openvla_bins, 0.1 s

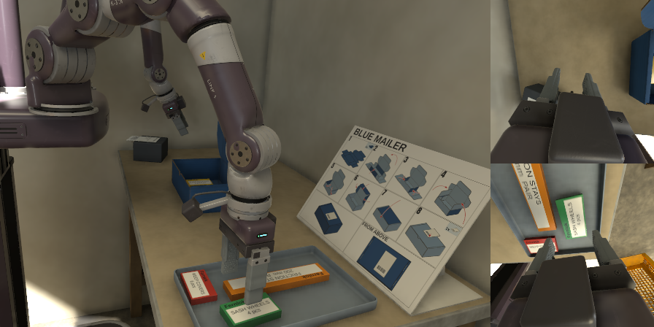R -7 191 608, -9 95 30, 47 31 -83, 75. L -226 -130 1358, 33 77 54, 12 54 -84, 46. Base. Camera 1235, 8 -95 -29

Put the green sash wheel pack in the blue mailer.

128 129 128 128 127 128 203 128 128 128 128 128 128 124 128 128 128
